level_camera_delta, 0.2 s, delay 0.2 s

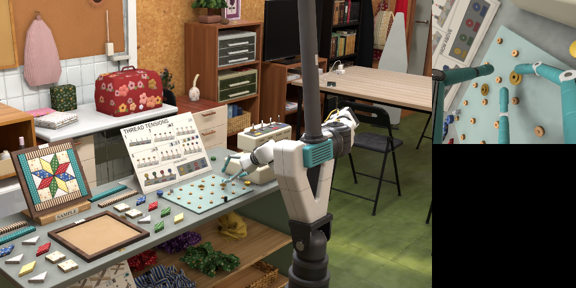R 54 897 2208, -57 61 55, 44 80 -42, 37, tips 0 -25 199, 21 13 199, -22 13 199. Base. Camera 1717, 0 32 95, 100 -1 0

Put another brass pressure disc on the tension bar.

R495503503473500471501t500499500i499499500m501499500 B500500500
